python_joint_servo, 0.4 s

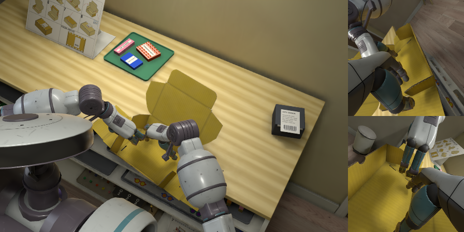R joints 46 26 -46 105 51 -69 -32, 614 37 858, 18 -1 -98, 19 98 2, 116, tips 21 -11 153, 30 126 154, 5 126 155. L joints 41 52 -43 118 63 -60 -47, 573 166 882, 34 9 -94, -6 100 7, 47, tips 21 -23 153, 30 -90 154, 6 -91 154. Torso joints 532. Base. Camera -182 -436 2206, 55 29 -78, 50 -87 3
right.servo_j([0.800, 0.450, -0.806, 1.839, 0.896, -1.199, -0.556])
right.gripper.move(0.116)
right.move_thumb(0.021, -0.011, 0.153)
right.move_index(0.030, 0.126, 0.154)
right.move_middle(0.005, 0.126, 0.155)
left.servo_j([0.714, 0.899, -0.746, 2.062, 1.099, -1.054, -0.819])
left.gripper.move(0.047)
left.move_thumb(0.021, -0.023, 0.153)
left.move_index(0.030, -0.090, 0.154)
left.move_middle(0.006, -0.091, 0.154)
torso.move(0.532)
base.move(0.000, 0.000, 0.000)

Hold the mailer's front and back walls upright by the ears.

right.servo_j([0.789, 0.450, -0.812, 1.825, 0.891, -1.181, -0.569])
left.servo_j([0.769, 0.977, -0.682, 2.174, 1.198, -1.138, -0.752])
left.move_thumb(0.021, -0.024, 0.153)
left.move_index(0.030, -0.091, 0.154)
left.move_middle(0.006, -0.093, 0.154)
